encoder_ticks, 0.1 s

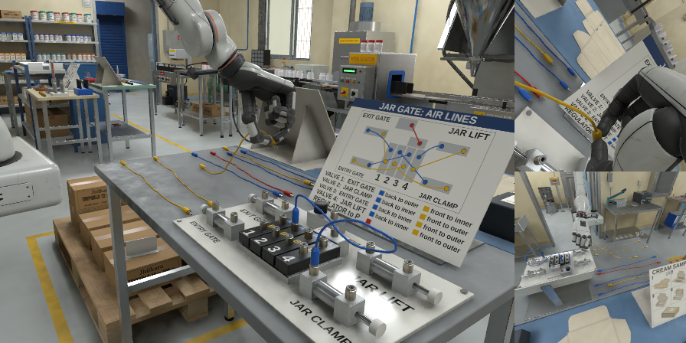R joints 14 16 122 76 -9 -89, 632 -180 175, 4 -31 -95, 99 -8 7, 0, tips 24 52 155, 26 79 157, 9 64 89, -14 61 79, -31 59 72. Torso joints 582. Base. Camera -2 -849 390, 63 72 -29, 76 -65 2
2211,2232,3437,2913,1943,1030,0,24,52,155,26,79,157,9,64,89,-14,61,79,-31,59,72,582,0,0,2048

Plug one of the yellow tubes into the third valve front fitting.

2328,2221,3436,2842,2106,1014,0,28,74,142,31,56,142,9,64,89,-14,62,79,-30,59,72,582,0,0,2048
